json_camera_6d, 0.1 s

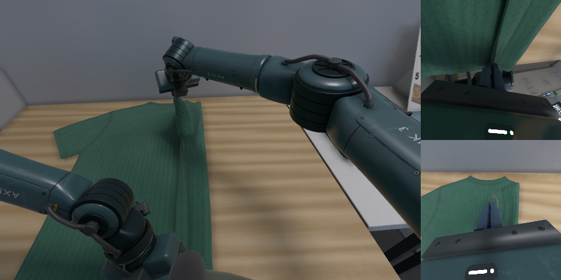R -110 -153 656, -22 13 97, 93 -26 25, 4. L -64 269 354, 38 86 35, 92 -33 -20, 4. Base. Head -5 42. Camera 463, 0 -74 -67
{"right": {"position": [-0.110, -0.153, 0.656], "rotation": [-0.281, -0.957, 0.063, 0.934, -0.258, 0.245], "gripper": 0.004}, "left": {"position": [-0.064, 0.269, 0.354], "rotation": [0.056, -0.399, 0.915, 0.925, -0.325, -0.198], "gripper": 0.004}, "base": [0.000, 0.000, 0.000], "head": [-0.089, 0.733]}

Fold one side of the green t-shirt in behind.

{"right": {"position": [-0.110, -0.153, 0.656], "rotation": [-0.282, -0.957, 0.063, 0.934, -0.259, 0.245], "gripper": 0.000}, "left": {"position": [-0.064, 0.269, 0.354], "rotation": [0.050, -0.394, 0.918, 0.931, -0.314, -0.186], "gripper": 0.000}, "base": [0.000, 0.000, 0.000], "head": [-0.089, 0.733]}
